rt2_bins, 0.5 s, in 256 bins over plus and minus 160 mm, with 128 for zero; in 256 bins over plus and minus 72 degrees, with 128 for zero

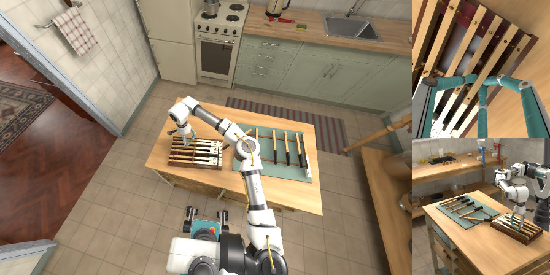R 593 165 60, -4 -7 -100, 100 2 -4, 6, tips 0 -14 199, 4 6 197, -4 6 197. Base. Camera 186 5 909, 47 5 -88, 10 -99 0

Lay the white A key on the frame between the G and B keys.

0 128 128 121 128 128 128 235 128 128 128 128 128 128 128 128 128 128 128 128
